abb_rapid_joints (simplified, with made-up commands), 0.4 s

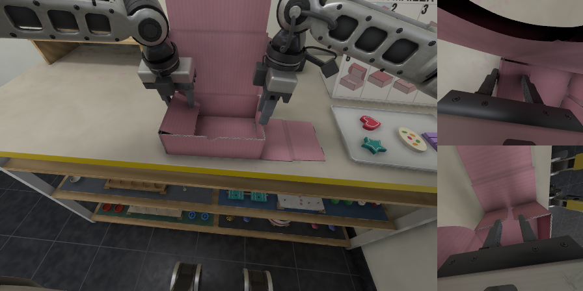R joints 86 26 -77 92 -91 97 -24, 461 -71 86, 0 9 -100, -100 0 0, 36. L joints 110 37 -111 102 91 -69 63, 499 143 76, 27 -5 -96, -1 -100 5, 50. Torso joints 346. Base. Head 5 50. Camera 116 7 364, 64 6 -77, 9 -100 0
T_ROB_R: MoveAbsJ [86.5,26.4,-76.9,92.3,-90.8,97.1,-24.2], v10, fine, tool0;
T_ROB_R: g_MoveTo 36.2;
T_ROB_L: MoveAbsJ [109.9,37.4,-110.8,101.5,91.3,-69.2,63.3], v10, fine, tool0;
T_ROB_L: g_MoveTo 50.3;
Set_torso [345.6];
Set_base [0.0,0.0,0.0];
Set_head [5.0,50.0];

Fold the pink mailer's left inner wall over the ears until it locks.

T_ROB_R: MoveAbsJ [86.3,26.3,-77.1,92.2,-90.9,96.9,-24.3], v10, fine, tool0;
T_ROB_R: g_MoveTo 36.5;
T_ROB_L: MoveAbsJ [108.9,36.6,-111.3,101.3,90.5,-69.0,64.4], v30, fine, tool0;
T_ROB_L: g_MoveTo 50.2;
Set_base [0.1,0.0,0.0];
Set_head [5.2,49.8];
